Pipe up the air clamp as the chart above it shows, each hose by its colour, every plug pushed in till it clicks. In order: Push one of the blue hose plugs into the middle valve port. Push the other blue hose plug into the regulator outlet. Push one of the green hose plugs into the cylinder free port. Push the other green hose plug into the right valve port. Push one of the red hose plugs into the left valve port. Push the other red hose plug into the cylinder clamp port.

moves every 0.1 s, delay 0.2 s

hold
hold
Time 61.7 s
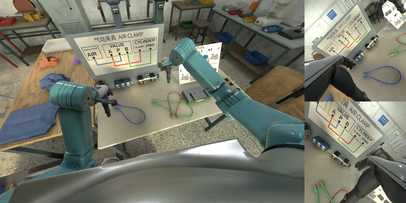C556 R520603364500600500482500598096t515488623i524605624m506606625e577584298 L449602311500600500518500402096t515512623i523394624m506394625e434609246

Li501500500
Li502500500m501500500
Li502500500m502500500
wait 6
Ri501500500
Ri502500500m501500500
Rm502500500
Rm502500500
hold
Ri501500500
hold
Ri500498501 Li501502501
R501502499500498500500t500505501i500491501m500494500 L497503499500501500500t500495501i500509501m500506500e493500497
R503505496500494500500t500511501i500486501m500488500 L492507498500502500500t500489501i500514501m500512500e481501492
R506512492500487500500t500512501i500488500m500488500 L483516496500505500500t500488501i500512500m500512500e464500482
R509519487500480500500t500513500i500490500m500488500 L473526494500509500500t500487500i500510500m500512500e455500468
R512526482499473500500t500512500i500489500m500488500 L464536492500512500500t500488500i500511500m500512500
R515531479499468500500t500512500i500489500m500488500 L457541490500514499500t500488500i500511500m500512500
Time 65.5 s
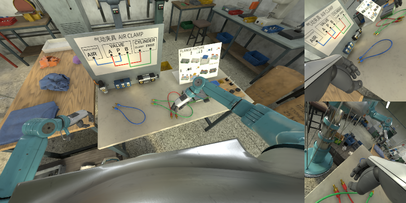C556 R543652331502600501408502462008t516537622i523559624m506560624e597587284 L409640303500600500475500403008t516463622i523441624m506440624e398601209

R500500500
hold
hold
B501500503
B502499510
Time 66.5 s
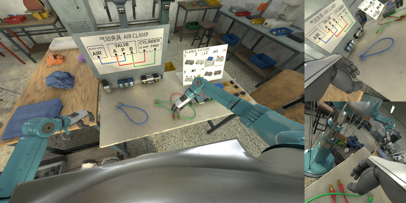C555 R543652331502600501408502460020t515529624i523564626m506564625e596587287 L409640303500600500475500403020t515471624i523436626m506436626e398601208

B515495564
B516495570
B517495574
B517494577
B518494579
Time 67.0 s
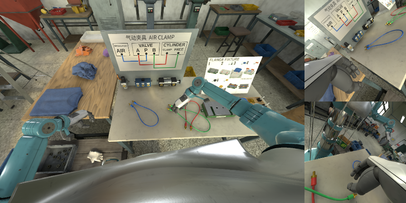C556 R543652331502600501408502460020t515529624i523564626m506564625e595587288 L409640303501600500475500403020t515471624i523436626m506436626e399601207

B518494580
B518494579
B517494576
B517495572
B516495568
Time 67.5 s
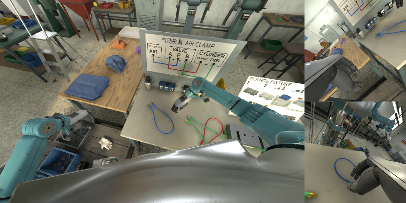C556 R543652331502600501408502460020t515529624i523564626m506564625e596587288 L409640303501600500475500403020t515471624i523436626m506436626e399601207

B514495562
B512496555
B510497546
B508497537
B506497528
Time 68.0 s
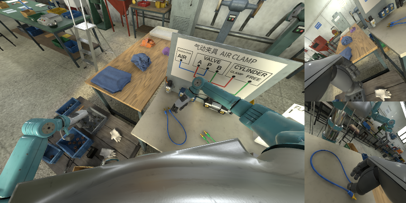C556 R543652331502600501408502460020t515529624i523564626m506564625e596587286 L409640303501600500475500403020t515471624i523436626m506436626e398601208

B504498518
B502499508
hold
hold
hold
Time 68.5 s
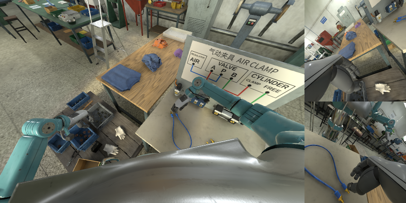C556 R543652331502600501408502460020t515529624i523564626m506564625e597587284 L409640303500600500475500403020t515471624i523436626m506436626e398601209

hold
hold
R503507497500501500500
R507514495500502500500
R509517494500502500500
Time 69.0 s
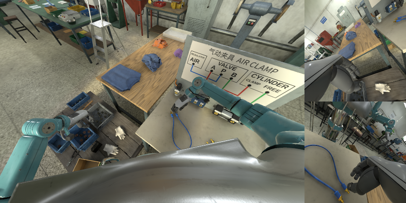C556 R544653330502600501408502461020t515529624i523564626m506564625e597587284 L409640303500600500475500403020t515471624i523436626m506436626e398601209

R509515494500502500500
R506510496
hold
hold
hold
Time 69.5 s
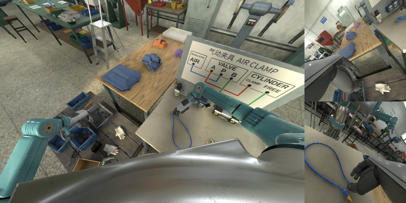C556 R547660328502600501407502463020t515529624i523564626m506564625e598589281 L409640303500600500475500403020t515471624i523436626m506436626e398601209

hold
R500505500
R501511500500498500500
R502521501500496500500
R503528502500495500500
R503529501500496500500
R502524501500497499500
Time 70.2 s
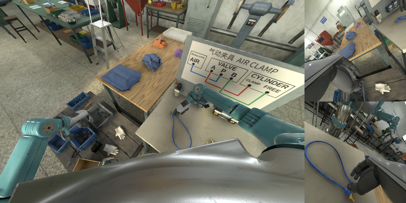C556 R548666328502600501409502460020t515529624i523564626m506564625e593591283 L409640303500600500475500403020t515471624i523436626m506436626e398601209

R501518501
R501513500
R500510500
R500508500
hold
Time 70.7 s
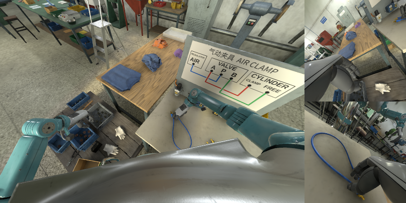C556 R549676329503600501410503456020t515529624i523564626m506564625e587594284 L409640303500600500475500403020t515471624i523436626m506436626e398601209

hold
hold
Rt500504500i500498500m500497500
Rt500506500i500495500m500495500
hold
Rt500505500i500494500m500495500
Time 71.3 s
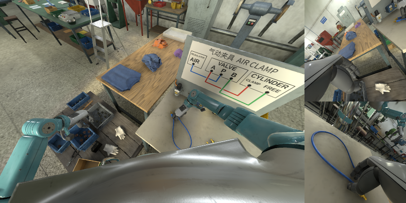C556 R548677329502600501410502456017t516531625i524563625m506562625e586594285 L409640303500600500475500403020t515471624i523436626m506436626e398601209

Rt500505500i500494500m500495500
Rt500505500i500494500m500495500
Rt499505500i500493500m500495500
Rt500506500i500493500m500495500
Rt500508499i500492498m500494499
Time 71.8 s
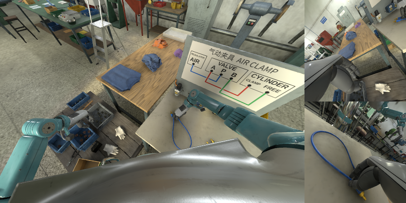C556 R548677329502600501410502456003t516537625i524556626m506555626e586594285 L409640303500600500475500403020t515471624i523436626m506436626e398601209

Rt499504499m500493499
Rt499506498i499496499m500497499
Rt500513496i498495498m500495497
R502503500500500500500t500518494i498494497m499494496
Rt501521493i497491497m499492496
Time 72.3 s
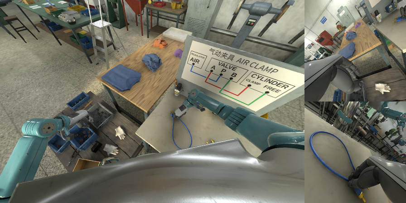C556 R548677329502600501410503456000t516536626i524550626m507552626e586594285 L409640303500600500475500403020t515471624i523436626m506436626e398601209

hold
hold
hold
hold
hold
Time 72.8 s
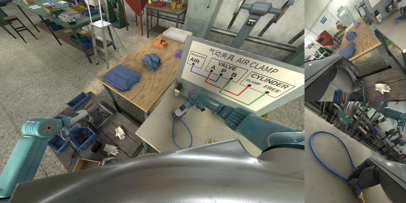C556 R549677329502600501410502456000t516537626i525550626m507552626e586594285 L409640303500600500475500403020t515471624i523436626m506436626e398601209

hold
hold
hold
R501496499
R501488499
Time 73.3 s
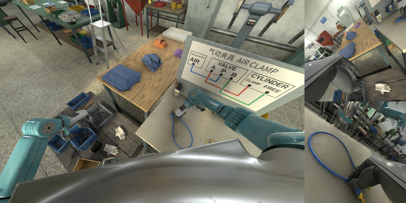C556 R548677329502600501410502456000t516537626i525550626m507552626e586594285 L409640303500600500475500403020t515471624i523436626m506436626e398601209

R502478500500502500500
R504471500501503501500
R508468500502506501500
R513468500504511502500
R521474500506519503500
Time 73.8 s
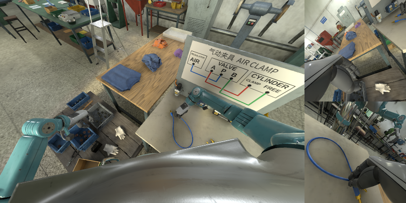C556 R550667329502600502409503459000t516538626i525550626m507553626e596591281 L409640303501600500475500403020t515471624i523436626m506436626e398601209

R528481500509525504500e542482467
R531492504509525504500
R530502509508522503500
R523511514505514502500
R516515516
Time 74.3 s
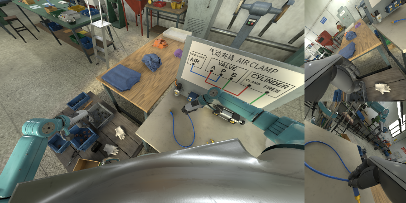C555 R562658331500599515400501495000t516538626i525550626m507552626e613584267 L409640303500600500475500403020t515471624i523436626m506436626e398601209

R510515514501501500500
R508512510
R504506506
hold
R500500500
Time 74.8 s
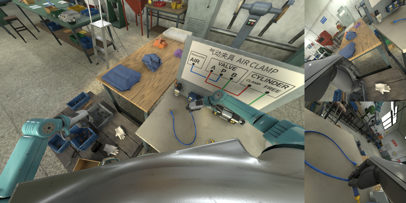C556 R570664337500598518400499504000t516538626i525550626m507552626e609587269 L409640303500600500475500403020t515471624i523436626m506436626e398601209

hold
hold
hold
hold
hold
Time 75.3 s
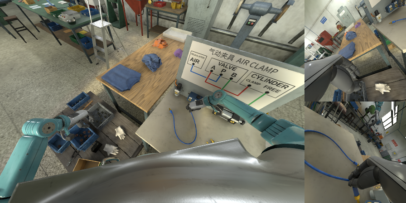C556 R570664338501598519400500504000t516538626i525550626m507552626e609587269 L409640303500600500475500403020t515471624i523436626m506436626e398601209

hold
hold
hold
hold
hold
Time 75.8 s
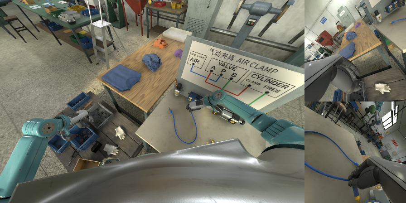C556 R570664337501598519400500504000t516538626i525550626m507552626e609587269 L409640303500600500475500403020t515471624i523436626m506436626e398601209

hold
hold
R505499502
R509497504
R511497506
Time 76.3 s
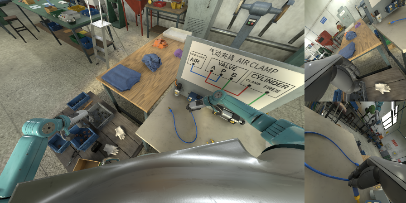C556 R570664338501598519400500504000t516538626i525550626m507552626e609587269 L409640303500600500475500403020t515471624i523436626m506436626e398601209

R511498507
R508499507
R505499506
R503500504
hold
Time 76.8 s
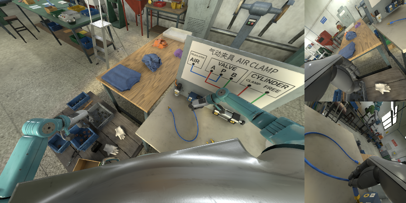C556 R575663341500598518400500504000t516538626i525550626m507552626e609587271 L409640303500600500475500403020t515471624i523436626m506436626e398601209

hold
hold
hold
hold
hold
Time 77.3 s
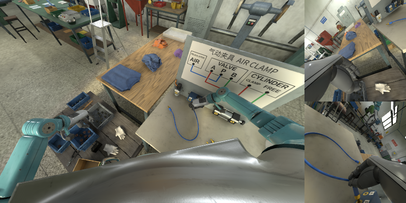C556 R575663341500598519400500504000t516538626i525550626m507552626e608587272 L409640303500600500475500403020t515471624i523436626m506436626e398601209

R501501504500504500500
R502502508500508500500
R503502511499510500500
R505502512499510500500
R506501513
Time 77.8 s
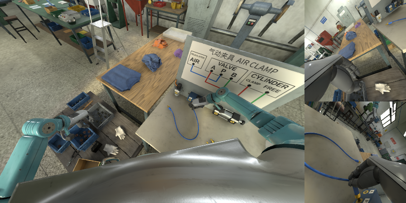C555 R576664343502598518401500511000t516538626i525550626m507553626e608587272 L409640303500600500475500403020t515471624i523436626m506436626e398601209

R507500512501503499500
R507498512
R508498512
R509498512
R509497512
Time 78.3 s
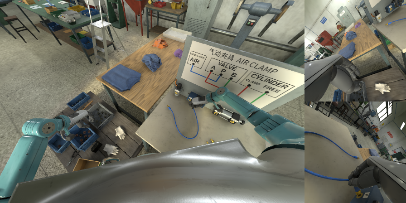C555 R577665346503599515402500518000t516540625i525550626m508555627e606588274 L410640303501600500475500403020t515471624i523436626m506436626e399601210

R509497511
R509497510
Rt502510496
R507499511
R506500512
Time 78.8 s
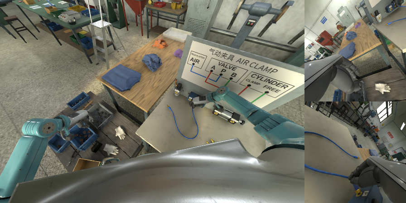C555 R578664346503599515401500517000t514547623i524549625m509558628e607587274 L410640303501600500475500403020t515471624i523436626m506436626e399601210

R504501513
R504502514
R504501514
R505500513
R507500512
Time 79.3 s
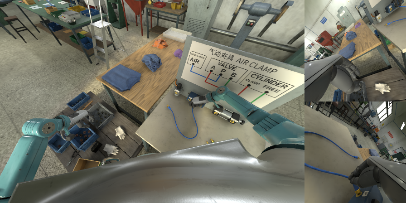C555 R577665347503599515402500517000t515546623i524549625m509558628e606588276 L410640303501600500475500403020t515471624i523436626m506436626e399601210

hold
hold
hold
R506499512
hold
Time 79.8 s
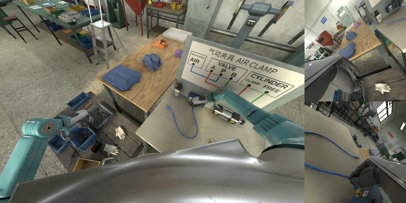C555 R578665346503599515402500517000t515546623i524549625m509558628e606588275 L410640303501600500475500403020t515471624i523436626m506436626e399601210

hold
R507499511
R507499509
R508498509
R508498508
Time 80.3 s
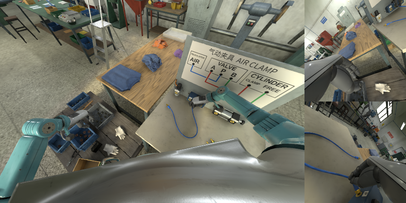C555 R578664346503599515402500517000t514546623i524549625m509558628e607588275 L410640303501600500475500403020t515471624i523436626m506436626e399601210

R508498508
hold
R506499509
R505500510
R504500511
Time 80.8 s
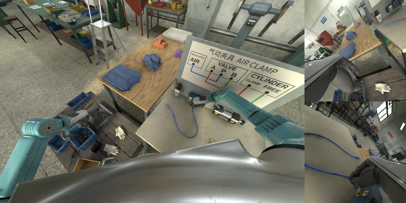C555 R578664346503599516402500517000t514546623i524549625m509559629e607587274 L410640303501600500475500403020t515471624i523436626m506436626e399601209

hold
hold
R506499509
hold
hold
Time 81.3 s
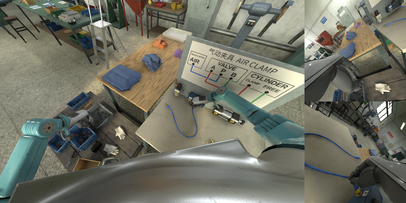C555 R578664346503599515402500518000t514546623i524549625m509559629e607587274 L409640303501600500475500403020t515471624i523436626m506436626e398601210

hold
hold
hold
hold
hold
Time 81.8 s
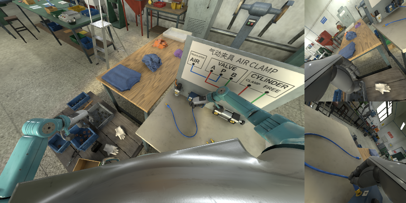C555 R578664346503599515402500518000t514546623i524549625m509559629e607587274 L410640303501600500475500403020t515471624i523436626m506436626e399601210

R506499510
R507499510
R508497508
R510496507
Rm497485493
hold
R505499510
R503501511
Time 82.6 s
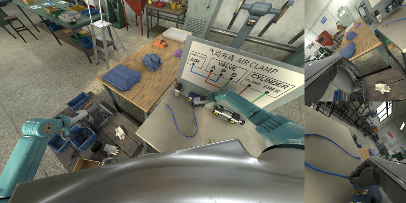C555 R579664345503599516402500518000t514547623i524549625m509560629e607587274 L410640303501600500475500403020t515471624i523436626m506436626e399601209

R501502511
R500502510
R500502510
R502501510
R505499508
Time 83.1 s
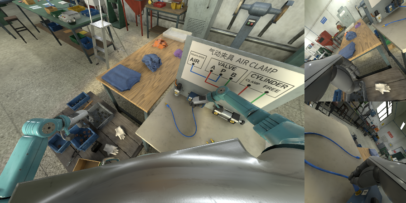C555 R578665347503599516402500518000t515546623i524548625m508558628e606588275 L409640303500600500475500403020t515471624i523436626m506436626e398601210

R507498506
hold
hold
hold
hold
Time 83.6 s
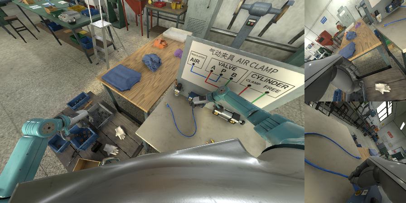C555 R578664346503599516402500518000t515547623i524548625m508558628e606588274 L410640303501600500475500403020t515471624i523436626m506436626e398601209

hold
hold
hold
hold
hold
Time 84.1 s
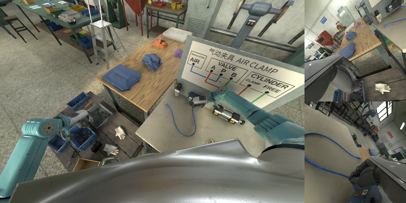C555 R578664347503599516402500518000t515547623i524548625m508558628e606588274 L410640303501600500475500403020t515471624i523436626m506436626e398601209

hold
hold
hold
hold
hold
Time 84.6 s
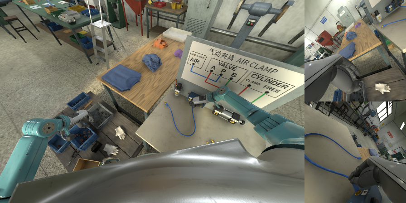C555 R578664347503599516402500518000t515547623i524548625m508558628e606588274 L410640303501600500475500403020t515471624i523436626m506436626e398601209

hold
hold
hold
hold
hold
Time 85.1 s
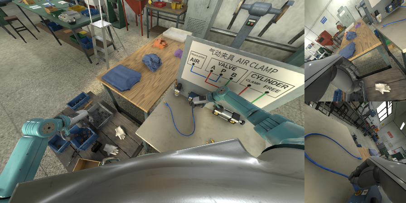C555 R578664347503599516402500518000t515547623i524548625m508558628e606588274 L410640303501600500475500403020t515471624i523436626m506436626e398601209

hold
R503499504
R501499501
R499499499
R498499498 L501500499
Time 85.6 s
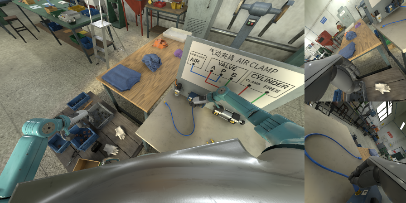C556 R578664346503599517402500518000t514546623i524548625m507558628e607587273 L409640303500600500475500403020t515471624i523436626m506436626e398601209

R498499498t502504498i499499499m499491495 L501500494
R499499498t502492501i501508501m499500497 L502500486
R499499498t501485501i501514501m499507497 L504500475
R499498498t502483501i501515501m499508498 L506500467
R499493498i499515500 L505500471
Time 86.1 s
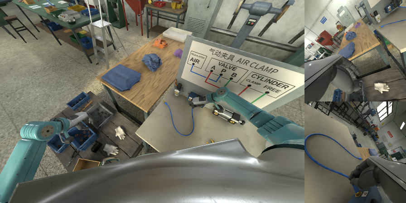C556 R577664345504598517402501519001t515540624i524553625m506558625e608587271 L410640297500600500475500403020t515471624i523436626m506436626e398600203

R499487499t500495500i499506500 L504500481
R496482496498500501500t500499500i499501500 L502500491
R491479490497500501500e515486495
R486480483495503501500m500499500
R482483479494507502500
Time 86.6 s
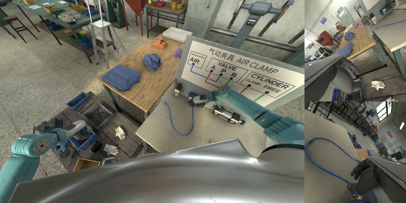C556 R575656342503599515402500519021t515529624i524565626m506565625e613583270 L412640288500600500475500403020t515471624i523436626m506436626e399597194

R479483480494516502500
R478482484494525502500
R479482488495530503500
R480483491496532503500
R482484493497530503500
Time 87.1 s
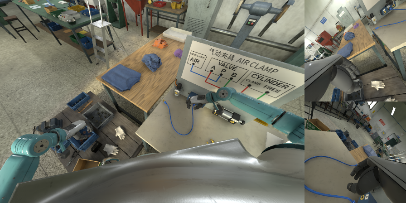C556 R565647333503600504413501550021t515529624i524564626m506564625e620576264 L412640288500600500475500403020t515471624i523436626m506436626e399597194

R484486495498527503500
R489490496499520502500
R494494498499513501500
R497497499499506501500
hold
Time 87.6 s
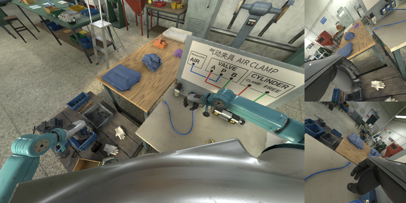C556 R557641330501600500441500581021t515529624i524564626m506564625e620579259 L412640288500600500475500403020t515471624i523436626m506436626e399597194

hold
hold
hold
B500500498
B500499492
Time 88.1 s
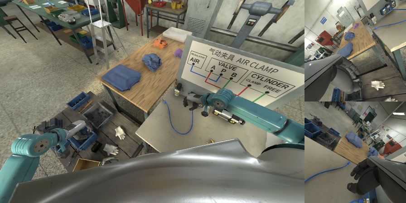C556 R557641330500600500442500581021t515529624i524564626m506564625e620579259 L412640288500600500475500403020t515471624i523436626m506436626e399597194

B501498484
B501498476
B501497469
B501496461
B502495454
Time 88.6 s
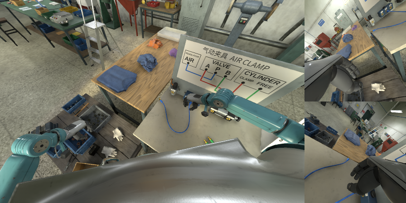C556 R557641330500600500442500581021t515529624i524564626m506564625e620579259 L412640288500600500475500403020t515471624i523436626m506436626e399597194

B502495448
B502494443
B502493437
B502493432
B502492427
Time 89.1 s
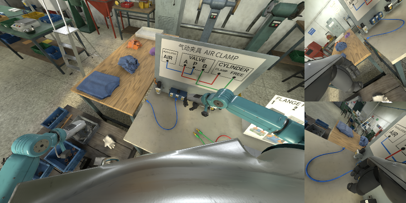C556 R557641330500600500442500581021t515529624i524564626m506564625e620579259 L412640288500600500475500403020t515471624i523436626m506436626e399597194

B502492424
B503492421
B503492419
B503491418
B502491417
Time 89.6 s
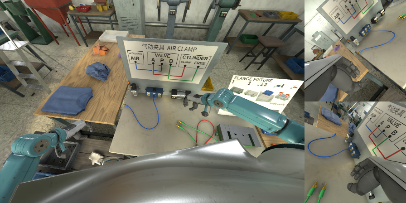C556 R557641330500600500442500581021t515529624i524564626m506564625e620579259 L412640288500600500475500403020t515471624i523436626m506436626e399597194

B502491417
B502491418
B503492420
B503492423
B502492426
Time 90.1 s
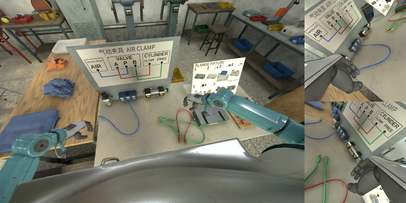C556 R557641330500600500442500581021t515529624i524564626m506564625e620579259 L412640288500600500475500403020t515471624i523436626m506436626e399597194

B502493430
B502494434
B502494439
B502494445
B502495452
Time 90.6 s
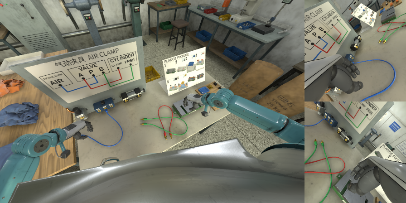C556 R557641330500600500442500581021t515529624i524564626m506564625e620579259 L412640288500600500475500403020t515471624i523436626m506436626e399597194

B502495458
B501496465
B501497472
B501498480
B500499488
